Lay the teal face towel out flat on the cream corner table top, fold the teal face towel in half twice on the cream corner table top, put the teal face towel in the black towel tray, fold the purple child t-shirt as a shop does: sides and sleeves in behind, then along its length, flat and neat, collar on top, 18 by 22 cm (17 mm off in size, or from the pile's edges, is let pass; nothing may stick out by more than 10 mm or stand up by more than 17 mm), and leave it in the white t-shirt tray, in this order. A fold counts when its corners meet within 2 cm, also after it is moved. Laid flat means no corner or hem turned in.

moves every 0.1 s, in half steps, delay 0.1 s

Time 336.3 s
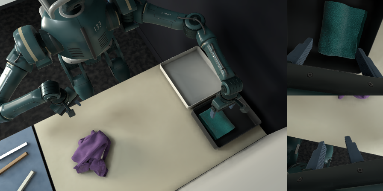C566 R416726334508600505440509421041e342694315 L587739331512598485411504454091e550676407

L505526481489500491500
L507528482489500491495
L506530487492500494500
L502530491495500496500
L501530493498500496500
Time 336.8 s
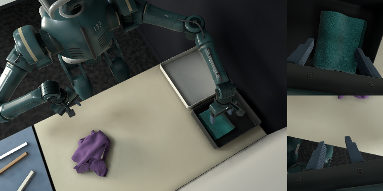C566 R416726334508600505440509421041e342694315 L589747327519595477412507454086e550680408

L500532497
L498534499498500499500
L500532500499500502496
L500524500496500505500
L498518499495502506500
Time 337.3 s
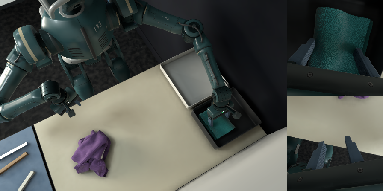C566 R416726334508600505440509421041e342694315 L589755326520595476412507454082e550684407

L500510500496502505500
L500504500500500503500
Le498494493
hold
hold
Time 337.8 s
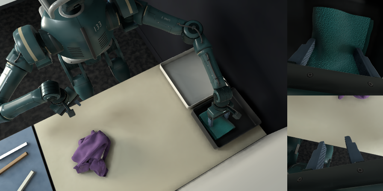C566 R416726334508600505440509421041e342694315 L589757326517595474411503454082e549685406

L500502500500500500497
L498506499497500503500
L498508499496500505500
L498506499498502506500
L500506500498502506500
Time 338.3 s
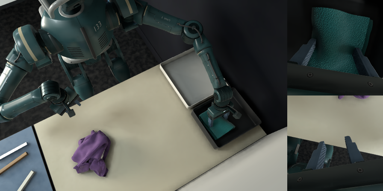C566 R416726334508600505440509421041e342694315 L588758326514595472411500454079e550686407

L498506499
L500506500497500503500
hold
L500508500
hold
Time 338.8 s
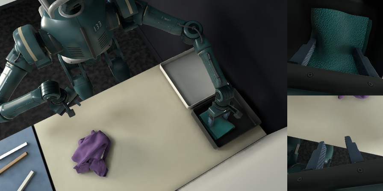C566 R416726334508600505440509421041e342694315 L588758326512595470411497455079e550687407

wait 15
L500508500502500501505
L502508501
L505508504500500500506
L506508505
L506506505502500501505
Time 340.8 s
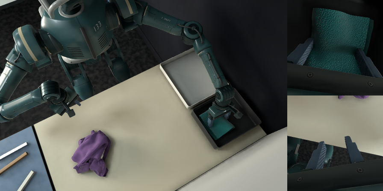C566 R416726334508600505440509421041e342694315 L589758326512595470411497455089e549687407

L506504505
L507506504500500500505
L507506504
L506506502501500498505
L507506504
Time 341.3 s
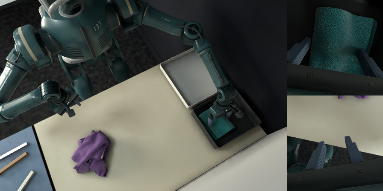C566 R416726334508600505440509421041e342694315 L590759326511595470411496455103e549688407

L506506502
hold
hold
hold
L502506501501500498494
L498504499
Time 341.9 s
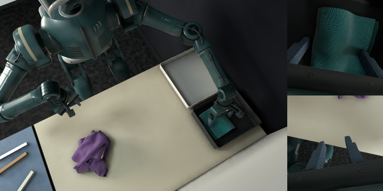C566 R416726334508600505440509421041e342694315 L591759327511595470411496455104e549688406

L500504500503498497489
L503504503504498495500
L509504505504500495490
L512504505
L511504506503500497490
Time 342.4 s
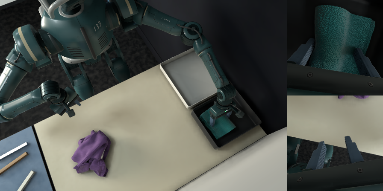C566 R416726334508600505440509421041e342694315 L591759327512595471411497454082e549688406

L511504506502500494490
L512506507502500494490
L511506506
L512504507503498497492
L512506507
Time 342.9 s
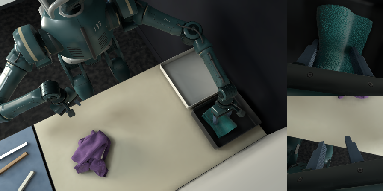C566 R416726334508600505440509421041e342694315 L593759328514595472411499454060e549688407

L512506507503500497490
L511506506501500498490
L512504507501500498491
L512504507
L512506507503500500491
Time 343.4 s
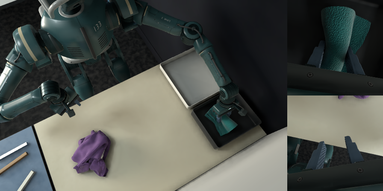C566 R416726334508600505440509421041e342694315 L595758329515595472411500454041e549688407

L511506506
L511504506501500498492
L509506505
L509506505501500498495
L509504505
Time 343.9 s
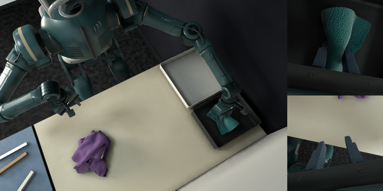C566 R416726334508600505440509421041e342694315 L597758330515595472411500454029e549688406

L511506506
L511506506503500497500
L514504509502500494500
L518504512502498494500
L523506513502498494500
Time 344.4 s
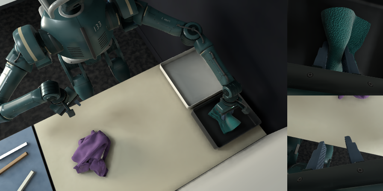C566 R416726334508600505440509421041e342694315 L600758332517595473411503454027e549688406

L524506515502500494500
L524504518502500494500
L527504520501500493500
L526504519
L523504516501500496500
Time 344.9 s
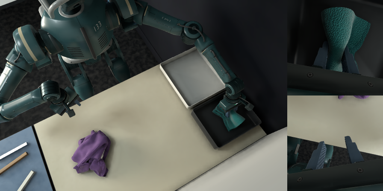C566 R416726334508600505440509421041e342694315 L606758336522594473412507453027e550688408

L520506514501498496500
L515504510
L511504509500500497500
hold
hold
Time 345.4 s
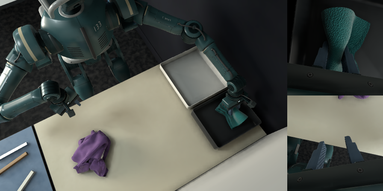C566 R416726334508600505440509421041e342694315 L610758338524593473412508453027e550689409

hold
hold
L503504503501500498505
L502502501503500497500
L497502500501500498508
L494502498
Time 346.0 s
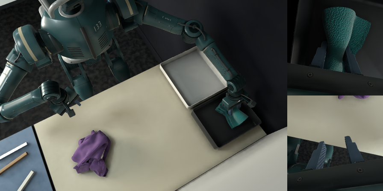C566 R416726334508600505440509421041e342694315 L610758338525593473413509452032e551689410

L492502494503500500509
L491502492
L489502494503500500511
L489502494501500498500
L489502494503500497512
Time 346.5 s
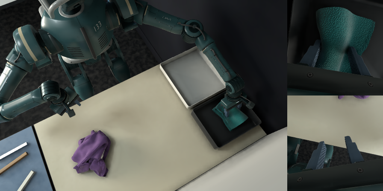C566 R416726334508600505440509421041e342694315 L608757337525593475413510452059e551688410

L489500494504500495500
L489500491504500495512
L489500491504500495500
L488500493504500495512
L488500493505498494500
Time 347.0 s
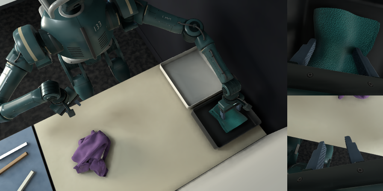C566 R416726334508600505440509421041e342694315 L605757335529593477413515452083e551687410

L489498494506498492512
L489498491506500492500
L489498491506498492511
L488498493506498492500
L486498491506500492500
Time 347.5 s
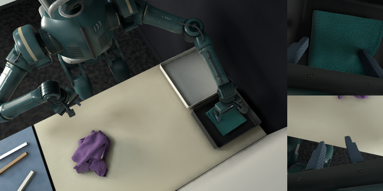C566 R416726334508600505440509421041e342694315 L602755334535592482415522451108e550685409

L485500490505500494500
L483502489
L483506489
L483508489
L485506490503500500500
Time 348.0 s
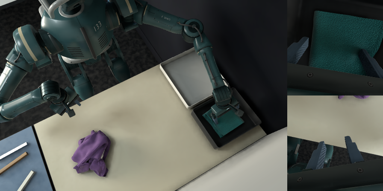C566 R416726334508600505440509421041e342694315 L599755331538591484416526452107e550684407

L491506492
L495506496
hold
hold
L497494500499500502500
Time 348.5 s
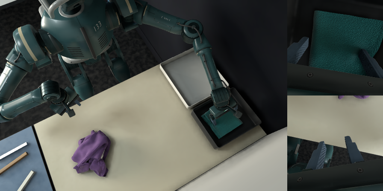C566 R416726334508600505440509421041e342694315 L597755330537591484416526452107e549684406

L496478502498502506500
L494460501495502512500
L490448497493498515500
L485454490490488515500
L482472488490480515500
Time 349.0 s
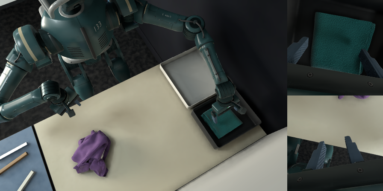C566 R416726334508600505440509421041e342694315 L595746330529594480415515450108e551681409

L482484485490474515500
L483488483491472514500
L484492484493472512500
L484494484494472511500
L483496483494472511500
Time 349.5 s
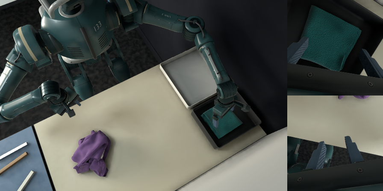C566 R416726334508600505440509421041e342694315 L590742326522595479428501431108e550680407

L482496485494472511500
L482496485494472511500
L483498483494472511500e494494485
L481500482494470511500
L481498482495470509500
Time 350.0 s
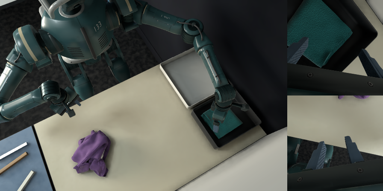C566 R416726334508600505440509421041e342694315 L585741322518596479450491414108e548680403

L481500482495472509500
L481502482494472511500
L480502481494472511500
L481500479495472509500
L481500479495472509500
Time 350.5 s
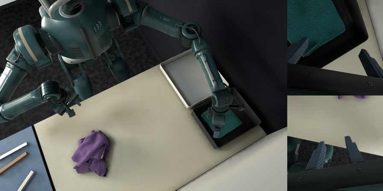C566 R416726334508600505440509421041e342694315 L580741316515596478477482404108e546680399

L481500479495470509500
L479502478495470509500
L479502478495470509500
L479502478495470509500
L481502479496472507500
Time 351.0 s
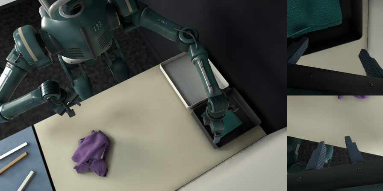C566 R416726334508600505440509421041e342694315 L574741310513597478510477403108e543681393

L484502482496478505500
L489500488497484503500e493494489
L492500494
L497500497499498502500
hold
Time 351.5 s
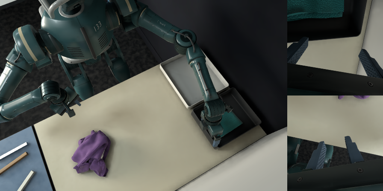C566 R416726334508600505440509421041e342694315 L570742306513597478526475407108e540681389

hold
R500494484499504502503 L490490502501508498500
R501490467499510502508 L478478505504516498500
R504484451497516500500e494484498 L462466508505526497500
R503478437496520502507e495470496 L450460510505532497500
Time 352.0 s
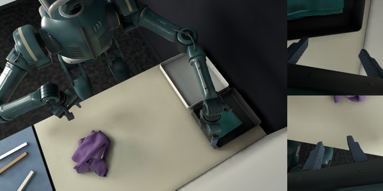C566 R417724329508600504436508424049e342694315 L567738307512597478518477404108e541679391

R502476434496522502500e498472496 L447456511507534498500
R502478434496522502505 L448456509507536498497
R504480436497522500500 L448460509505536497500
R504480439497522500505e504476495 L448464509504534498500e504474508
R503484443496520502500e501474496 L448466506506534499500
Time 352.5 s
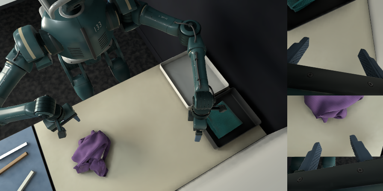C566 R418718311507600499421505439065e342688314 L553727309508598480484481403105e544673395

R504488449494518501504 L450472508507536498500
R505492453496518499500 L449480505505536497500
R507494457498518499503 L451486503504534498500
R506496461498516499500 L451490503504534498500
R507500464496514499503 L451492503503536497497
